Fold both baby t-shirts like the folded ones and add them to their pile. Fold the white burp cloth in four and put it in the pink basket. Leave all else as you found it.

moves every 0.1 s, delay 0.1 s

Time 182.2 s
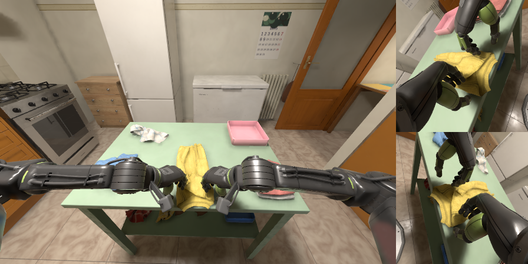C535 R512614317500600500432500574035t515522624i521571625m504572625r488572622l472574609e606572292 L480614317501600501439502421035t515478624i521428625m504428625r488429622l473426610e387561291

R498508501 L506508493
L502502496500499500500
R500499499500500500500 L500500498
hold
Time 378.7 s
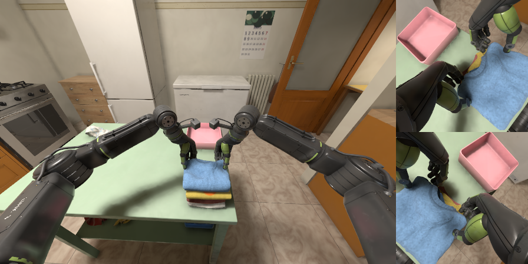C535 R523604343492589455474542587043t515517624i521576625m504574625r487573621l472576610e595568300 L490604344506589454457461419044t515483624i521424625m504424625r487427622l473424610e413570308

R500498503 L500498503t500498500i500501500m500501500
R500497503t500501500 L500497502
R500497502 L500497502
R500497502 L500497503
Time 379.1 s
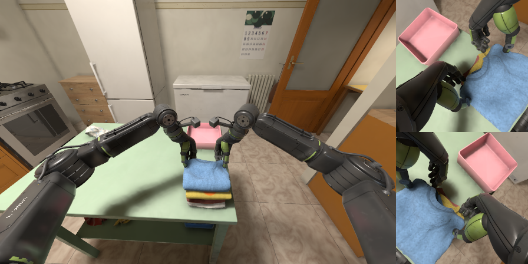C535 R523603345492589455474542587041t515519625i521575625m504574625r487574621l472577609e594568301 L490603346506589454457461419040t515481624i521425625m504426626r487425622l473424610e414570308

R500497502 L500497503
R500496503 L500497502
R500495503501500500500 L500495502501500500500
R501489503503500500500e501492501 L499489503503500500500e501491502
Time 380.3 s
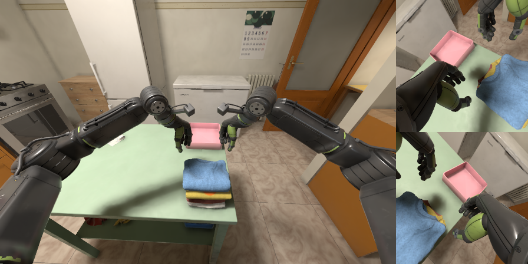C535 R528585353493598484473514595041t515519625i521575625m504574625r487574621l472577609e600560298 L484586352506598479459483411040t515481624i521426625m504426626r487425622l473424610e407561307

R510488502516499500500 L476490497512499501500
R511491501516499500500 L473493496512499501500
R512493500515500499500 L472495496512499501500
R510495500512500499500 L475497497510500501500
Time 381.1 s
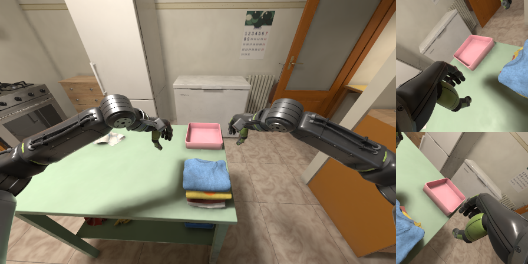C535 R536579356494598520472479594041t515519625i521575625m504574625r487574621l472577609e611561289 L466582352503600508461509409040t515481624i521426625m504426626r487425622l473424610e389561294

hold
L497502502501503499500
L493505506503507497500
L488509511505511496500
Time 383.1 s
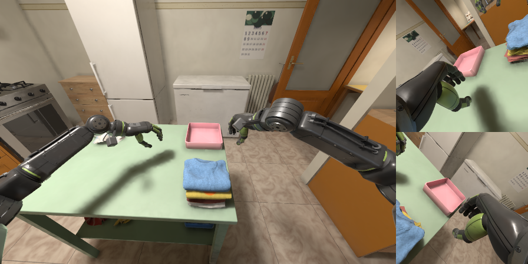C535 R536579356494598520472479594041t515519625i521575625m504574625r487574621l472577609e611561289 L449597370532593521423538449040t515481624i521426625m504426626r487425622l473424610e383575283

hold
hold
hold
L501498499
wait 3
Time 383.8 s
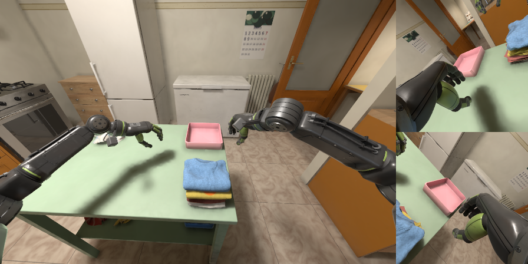C535 R536579356494598520472479594041t515519625i521575625m504574625r487574621l472577609e611561289 L449596370531593521423538449040t515481624i521426625m504426626r487425622l473424610e383575283

Rt504502500i500504500m500501500
Rt528514498i501520499m500513503r500505501l500501500
Rt548536486i503543492m500538501r499520501l497509499
Rt548556469i505556479m500560490r497542496l493523494
Rt522565456i505547474m500559479r496555484l491533486
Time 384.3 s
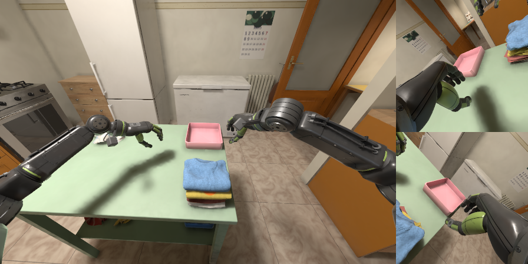C535 R536579356494598520472479594048t553540619i523605622m504599628r487587623l470582609e611561289 L449596370532593521423538449040t515481624i521426625m504426626r487425622l473424610e383575283

Rt496553460i503524482m500535482r497543481l492534480
Rt485532476i501508492r498524485l495521486
Rt494511490i500499501
Rt496502500i499483510m501491506r500499501l500500499
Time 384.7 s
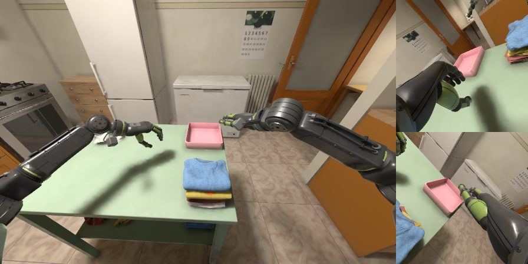C535 R536579356494598520472479594027t561602574i526640601m504646609r483638604l461619590e611561289 L449596370532593521423538449040t515481624i521426625m504426626r487425622l473424610e383575283

Rt502497503i497460513m501469511r501480510l502490506
Rt501496505i497450504m501449506r503457510l504472510
Rt504495503i498460494m500451496r503448500l506459504
Rt504496503i499480493m500471493r502461492l505463495
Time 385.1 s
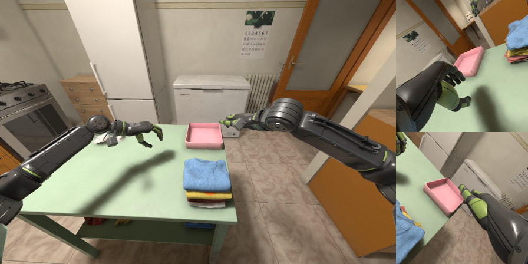C535 R536579356494598520472479594000t561599578i523594612m505604619r485607615l464600599e611561289 L449596370532593521423538449040t515481624i521426625m504426626r487425622l473424610e383575283

Rt503498501i500493496l503477492
Rt501498501i500497498m500496497
hold
R498499499500501500500l501499499
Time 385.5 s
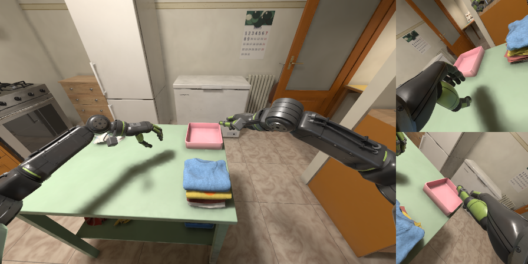C535 R536579356494598520472479594000t564596579i523581605m505585612r486579606l468569592e611561289 L449596370532593521423538449040t515481624i521426625m504426626r487425622l473424610e383575283

R493499499498502500500
R486500499496503499500
R479502499494504499500
R476503499493506499500
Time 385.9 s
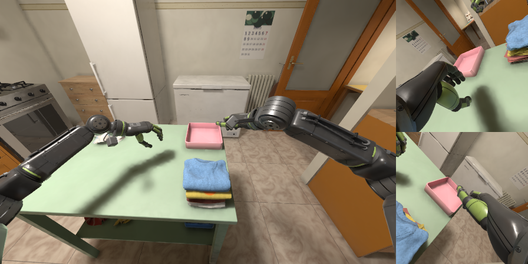C535 R532579356496599516475483595000t564595580i523580604m505584611r486579606l469568591e608560292 L449596370531593521423538449040t515481624i521426625m504426626r487425622l473424610e383575283

R476504499493506499500
R476505499493506499500
R477506499492506499500
R478507498492507499500
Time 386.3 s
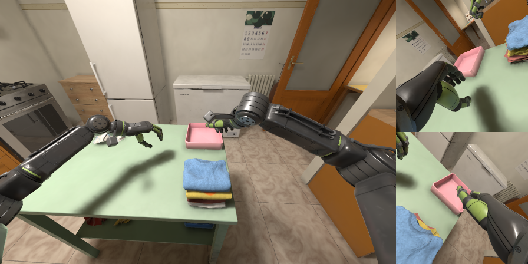C535 R521582355498600505484494599000t564595580i523580604m505584611r486579606l469568591e597559300 L449596370531593521423538449040t515481624i521426625m504426626r487425622l473424610e384575283

R479510498492507499500
R480512497491508499500e474498512
R481513497490508499500e474497511
R483515497491507499500 Le499497500
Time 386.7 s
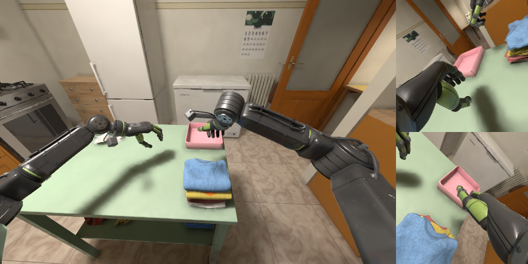C535 R512587354500600492495508600000t564595580i523580604m505584611r486579606l469568591e585559307 L449597370532593521423538449040t515481624i521426625m504426626r487425622l473424610e384576283

R486519496493506499500
R490519495496504500500 L501497499
R493522493
R495521492
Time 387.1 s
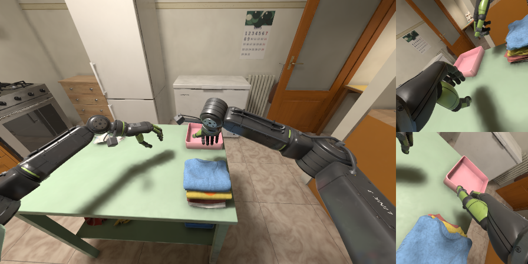C535 R506595352500599483503517598000t564595580i523580604m505584611r486579606l469568591e577560309 L449597370532593521423538449040t515481624i521426625m504426626r487425622l473424610e383574283

R495521490
R496521489
R496520487
R498517484
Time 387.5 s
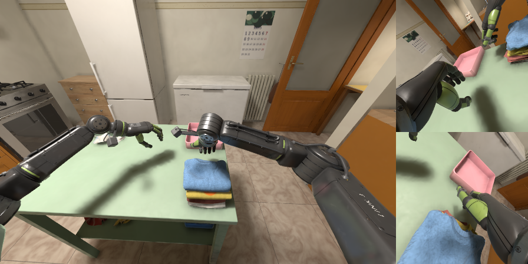C535 R504605348500599483503517599000t564595580i523580604m505584611r486579606l469568591e577566309 L449597370532593521423538449040t515481624i521426625m504426626r487425622l473424610e383574283

R499513480
R500508478
R500504476
R501501478
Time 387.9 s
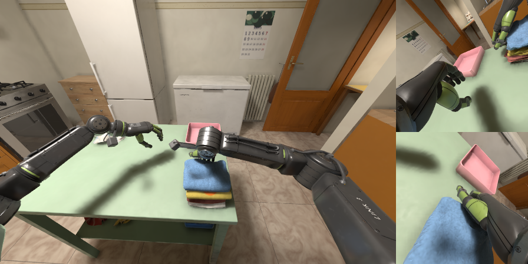C535 R503610340500599483503517599000t564595580i523580604m505584611r486579606l469568591e578570308 L449597370532593521423538449040t515481624i521426625m504426626r487425622l473424610e383574283

R501500482
R501500488
hold
hold
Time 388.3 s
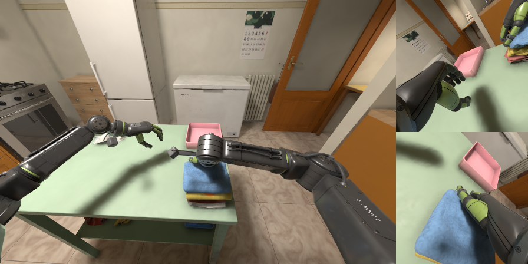C535 R503611334500599483503517599000t564595580i523580604m505584611r486579606l469568591e579572307 L449597370532593521423538449040t515481624i521426625m504426626r487425622l473424610e383574283

hold
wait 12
R501496498
R501493498
R501490497
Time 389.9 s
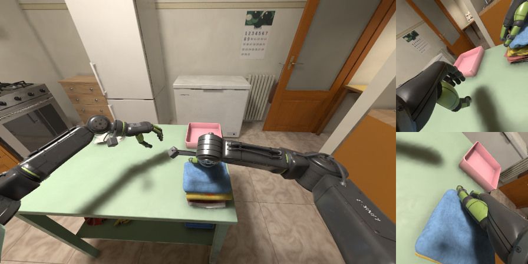C535 R503610333500599483503517599000t564595580i523580604m505584611r486579606l469568591e579571308 L449597370532593521423538449040t515481624i521426625m504426626r487425622l473424610e383574283

R501488497499500500500
R500487497
R500486498e500490502
R501486497e501487502
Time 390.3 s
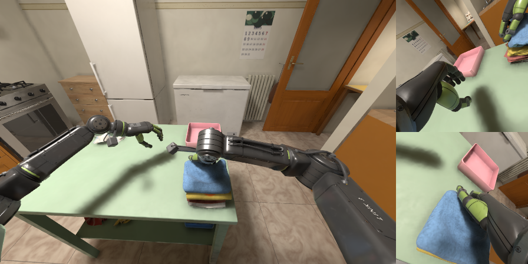C535 R503606333500598482503518598000t564595580i523580604m505584611r486579606l469568591e578569308 L449597370532593521423538449040t515481624i521426625m504426626r487425622l473424610e383574283

R501486498500500501500e503486501
R501487498e502486501
R501487498e502486501
R501490498e501489501
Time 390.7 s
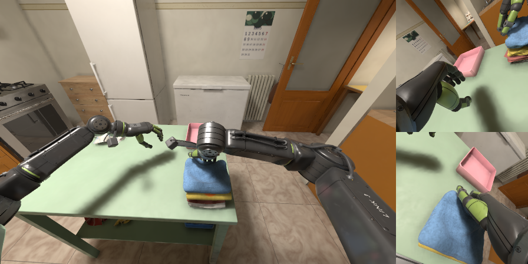C535 R503601332499598482503518598000t564595580i523580604m505584611r486579606l469568591e579564309 L449597370532593521423538449040t515481624i521426625m504426626r487425622l473424610e383575283

R501491498e498493501
R501495499
hold
hold
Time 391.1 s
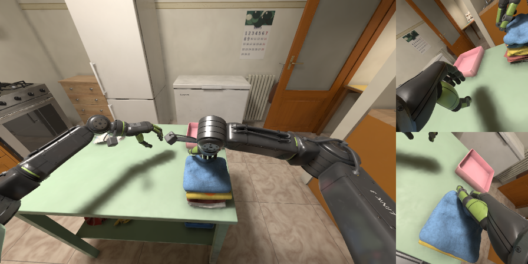C535 R503597332499598482503518598000t564595580i523580604m505584611r486579606l469568591e579560309 L449596370532593521423538449040t515481624i521426625m504426626r487425622l473424610e383574283

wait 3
R501499498
hold
R502499499
hold
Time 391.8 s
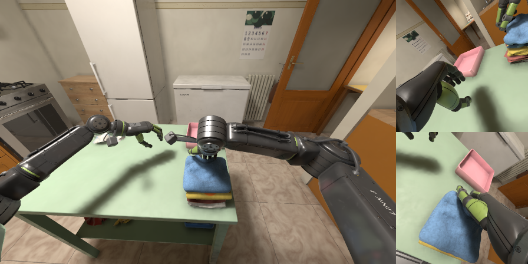C535 R503597332499598482502518598000t564595580i523580604m505584611r486579606l469568591e579560309 L449596370532593521423538449040t515481624i521426625m504426626r487425622l473424610e383574283

hold
hold
R500497498
R500493498e500489501
R501489498e500483501
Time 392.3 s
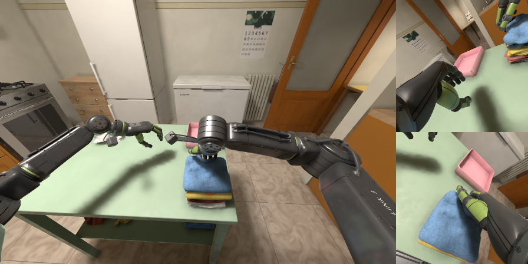C535 R503596332499598482503518598000t564595580i523580604m505584611r486579606l469568591e579560309 L449596370532593521423538449040t515481624i521426625m504426626r487425622l473424610e383574283

R501487498e499486500
R501488498501500500500e500490500
R501493498e500494500
Re500497500
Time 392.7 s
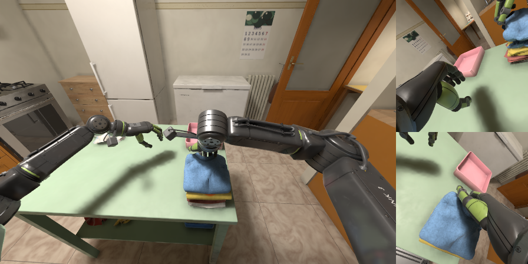C535 R503592331499598483503517598000t564595580i523580604m505584611r486579606l469568591e579554309 L449597370532593521423538449040t515481624i521426625m504426626r487425622l473424610e383574283

hold
hold
hold
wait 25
R501501499
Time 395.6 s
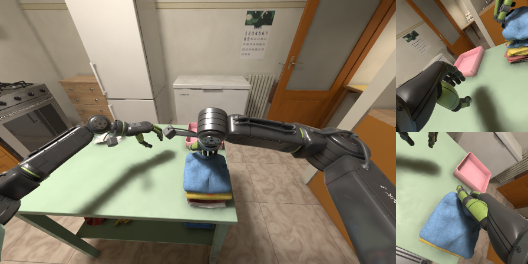C535 R503591331500599483503517598000t564595580i523580604m505584611r486579606l469568591e579553309 L449597370532593521423538449040t515481624i521426625m504426626r487425622l473424610e383574283

R501505500
R501509501
R501511502
R501511501
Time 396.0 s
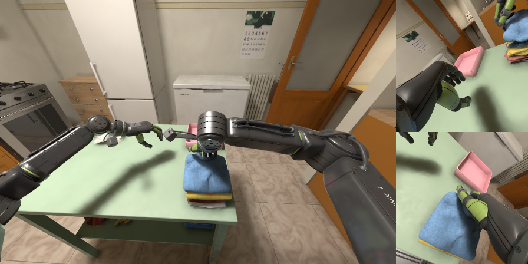C535 R503594332500599483503517598000t564595580i523580604m505584611r486579606l469568591e579555309 L449597370532593521423538449040t515481624i521426625m504426626r487425622l473424610e383574283

R501511500
R501512499
R501513499
R501512499
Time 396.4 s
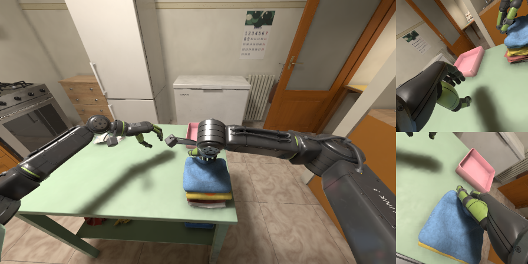C535 R503600332500599483503517598000t564595580i523580604m505584611r486579606l469568591e580558309 L449597370532593521423538449040t515481624i521426625m504426626r487425622l473424610e383574283

R501511499
R501509503
R501507507
R501503510
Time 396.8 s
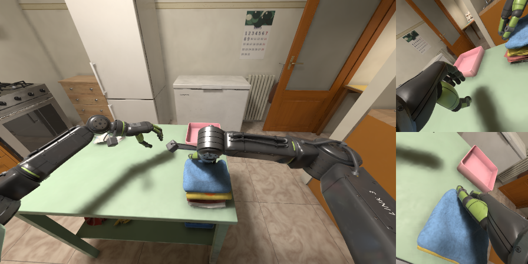C535 R503605333500598483503517598000t564595580i523580604m505584611r486579606l469568591e580561309 L449597370532593521423538449040t515481624i521426625m504426626r487425622l473424610e383574283

R501501511
R501499512
R501499512
R501498512
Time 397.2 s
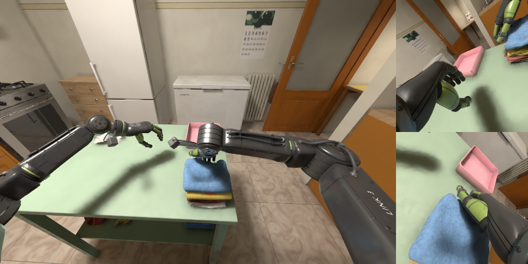C535 R503605339500598483503517598000t564595580i523580604m505584611r486579606l469568591e580561309 L449597370532593521423538449040t515481624i521426625m504426626r487425622l473424610e383574283

R501497512
R501495512
R501495511
R501495509
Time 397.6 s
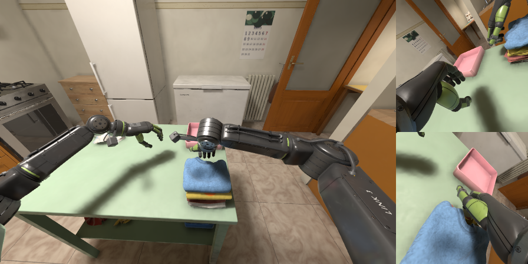C535 R503604344499598483503517598000t564595580i523580604m505584611r486579606l469568591e579561309 L449597370532593521423538449040t515481624i521426625m504426626r487425622l473424610e383574283

R501495507
R501492507
R501487509
R503480513e495487502
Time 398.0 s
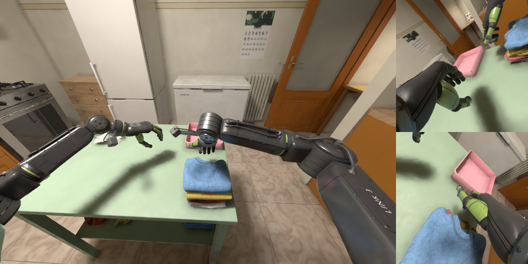C535 R503602348500598483502517598000t564595580i523580604m505584611r486579606l469568591e578560309 L449597370532593521423538449040t515481624i521426625m504426626r487425622l473424610e383574283

R505475517e496484502
R507473519e496483501
R508474518
R513475518
